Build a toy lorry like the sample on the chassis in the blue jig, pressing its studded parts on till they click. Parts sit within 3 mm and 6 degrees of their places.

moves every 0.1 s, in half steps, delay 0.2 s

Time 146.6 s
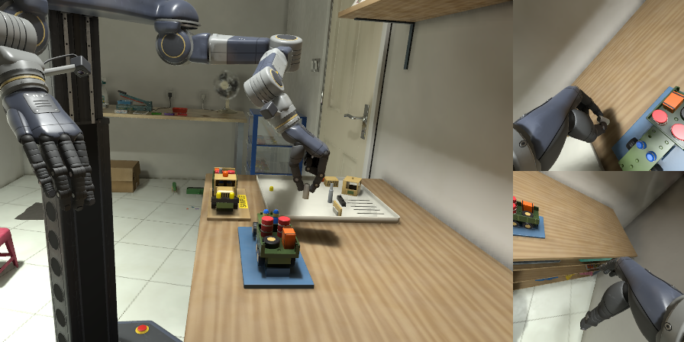C515 R432546381500600501579500439096t515488623i521606624m504606625r487607622l472604602e355548406 L529561447500600500401500516002t515467624i516443625m507455563r490458556l478458550e519489529

L425516450500474500500e471514396
L446534465500482500500e474526427
L473542485e484530463
L492534498500498500500e493520486
L500516504e498506496
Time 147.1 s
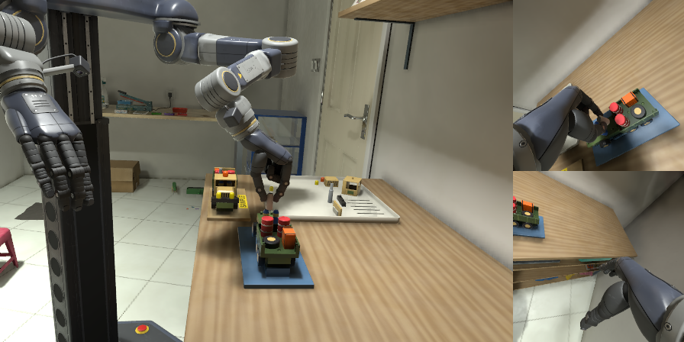C515 R432546381500600501579501439096t515488623i521606624m504606625r487607622l472604602e355548406 L510564433501600500400501492003t515467624i516443625m507455563r490458556l478458550e514493501

L500502504
hold
hold
hold
hold
L500500504
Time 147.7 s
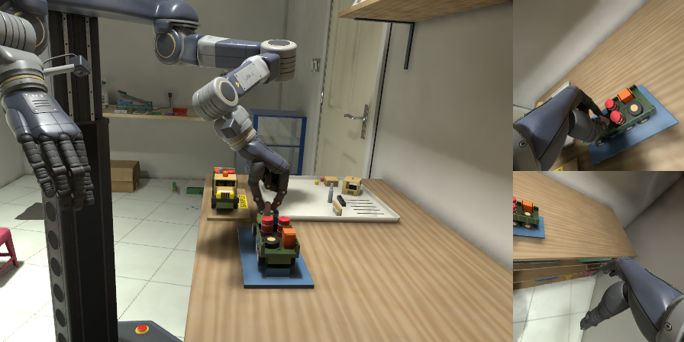C515 R432546381500600501579500439096t515488623i521606624m504606625r487607622l472604602e355548405 L510568433501600500400501492003t515467624i516443625m507455563r490458556l478458550e513495499

hold
L500500504
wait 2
L500512504
L502524504498500498500
L502528504
L500526502
L498526502
